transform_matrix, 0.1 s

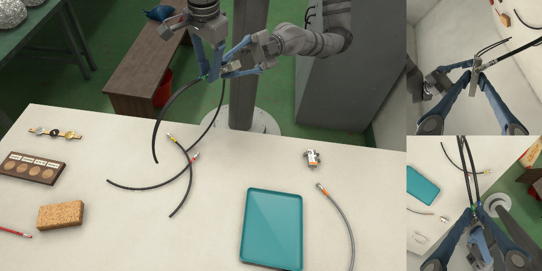R 666 -79 279, -4 3 -100, -65 -76 0, 10. L 641 -41 280, 76 -64 12, 48 42 -77, 16. Camera 1228 13 753, -61 -13 -78, -16 99 -4
right matrix: 0.759 -0.650 -0.043 0.666 -0.649 -0.760 0.033 -0.079 -0.055 0.003 -0.999 0.279; gripper: 0.010
left matrix: -0.440 0.483 0.757 0.641 -0.641 0.421 -0.642 -0.041 -0.629 -0.767 0.124 0.280; gripper: 0.016

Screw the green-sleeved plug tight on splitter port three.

right matrix: 0.759 -0.650 -0.043 0.666 -0.649 -0.760 0.033 -0.078 -0.054 0.003 -0.999 0.278; gripper: 0.007
left matrix: -0.352 0.555 0.754 0.639 -0.560 0.520 -0.645 -0.043 -0.750 -0.649 0.128 0.282; gripper: 0.000
